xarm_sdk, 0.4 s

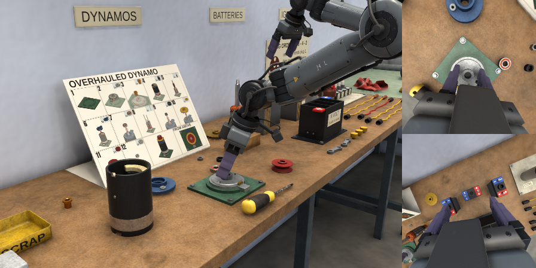R 468 -321 282, 42 -7 -91, -17 -99 0, 94. L 266 240 50, 30 19 -93, 53 -85 0, 44. Base. Camera -309 937 427, 65 -70 -30, -73 -68 -1
right.set_servo_cartesian([467.5, -321.4, 281.6, 180.0, -25.1, -9.8])
right.set_gripper_position(850)
left.set_servo_cartesian([265.6, 239.7, 49.7, -179.8, -21.0, 31.7])
left.set_gripper_position(401)
base.move(0.0, 0.0, 0.0)

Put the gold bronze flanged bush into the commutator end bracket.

right.set_servo_cartesian([467.5, -321.6, 281.9, 180.0, -25.1, -9.8])
left.set_servo_cartesian([291.3, 284.3, 67.0, -179.7, -21.5, 33.6])
left.set_gripper_position(374)
